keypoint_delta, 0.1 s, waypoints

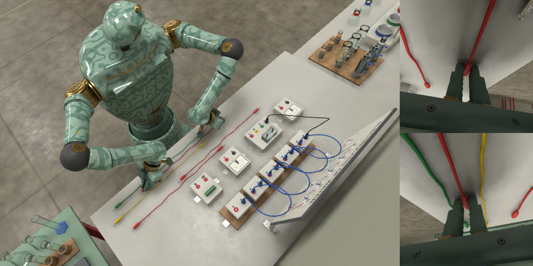R -354 1058 381, -40 82 -40, 69 -1 -72, 10. L -14 1058 704, 44 80 40, -68 0 74, 10. Base. Camera 1854, -9 85 51, 99 11 0

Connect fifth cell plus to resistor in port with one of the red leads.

R505465493517510507503510521 L500469501507502491493502505 B500499500
